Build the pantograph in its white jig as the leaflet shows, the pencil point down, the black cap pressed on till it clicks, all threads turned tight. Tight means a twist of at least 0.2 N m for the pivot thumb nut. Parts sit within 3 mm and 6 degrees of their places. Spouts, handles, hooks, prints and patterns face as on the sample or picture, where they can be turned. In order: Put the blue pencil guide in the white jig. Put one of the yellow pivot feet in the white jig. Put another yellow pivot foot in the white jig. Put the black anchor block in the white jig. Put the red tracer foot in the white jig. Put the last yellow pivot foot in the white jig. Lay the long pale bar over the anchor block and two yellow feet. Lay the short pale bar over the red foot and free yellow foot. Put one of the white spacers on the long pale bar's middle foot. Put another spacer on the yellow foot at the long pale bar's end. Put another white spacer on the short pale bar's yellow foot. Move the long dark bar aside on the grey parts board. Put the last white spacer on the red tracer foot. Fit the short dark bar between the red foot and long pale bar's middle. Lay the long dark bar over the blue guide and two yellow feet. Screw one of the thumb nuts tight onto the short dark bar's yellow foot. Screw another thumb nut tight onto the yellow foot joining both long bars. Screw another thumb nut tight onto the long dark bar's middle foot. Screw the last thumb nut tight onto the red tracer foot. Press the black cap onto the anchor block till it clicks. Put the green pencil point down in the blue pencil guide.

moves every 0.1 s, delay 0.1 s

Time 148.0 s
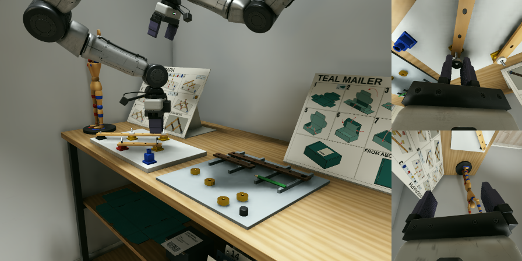C515 R465491547465593513452494413094e552474511 L466568491500600500506500600021e402482461

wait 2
L500502499
L501504499
L501506499
L501508500
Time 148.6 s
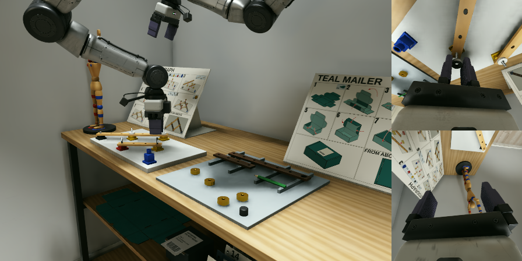C515 R465491547465593513452494413094e552474511 L466569491500600500506500600021e403482460

L500508500
L500508500
L500509500
L500510500
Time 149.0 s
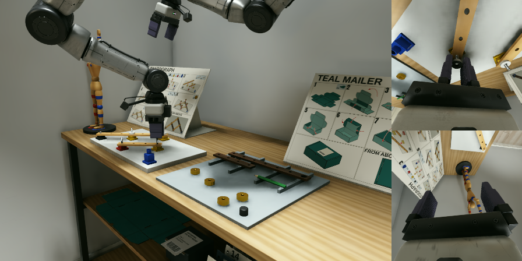C515 R465491547465593513452494413094e552474511 L466573491500600500506500600021e404484460

L500510500
L500509500
L500506500
L500503500
